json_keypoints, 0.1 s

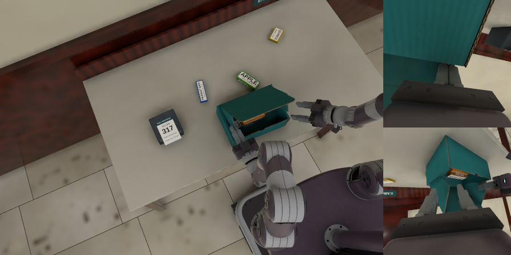R 404 -139 938, 61 47 -63, -63 77 -4, 48. L 458 113 899, 100 1 -4, -1 100 -4, 6. Base. Camera 148 373 2119, 30 -8 -95, -42 -91 -6
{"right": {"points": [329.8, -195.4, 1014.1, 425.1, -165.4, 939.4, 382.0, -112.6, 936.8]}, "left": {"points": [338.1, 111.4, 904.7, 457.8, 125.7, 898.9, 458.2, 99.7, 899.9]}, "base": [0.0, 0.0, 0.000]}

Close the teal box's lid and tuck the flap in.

{"right": {"points": [362.9, -221.4, 1046.6, 451.7, -179.3, 968.9, 393.7, -136.6, 959.6]}, "left": {"points": [338.2, 111.1, 904.6, 458.0, 122.5, 899.0, 458.2, 102.4, 899.8]}, "base": [0.1, 0.2, 0.000]}
